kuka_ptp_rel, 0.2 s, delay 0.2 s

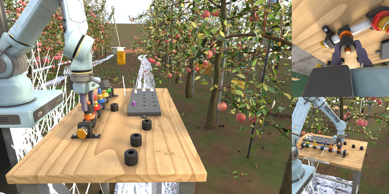R joints -1 38 -42 117 27 47 118, 445 -223 941, 0 0 -100, 29 96 0, 32. Torso joints 546. Camera 638 -800 1155, 1 95 -30, 100 -1 0

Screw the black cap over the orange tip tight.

PTP_REL {A1 0.02, A2 -0.06, A3 0.02, A4 0.08, A5 -0.03, A6 -0.06, A7 -0.02}
GRIP(43.2)
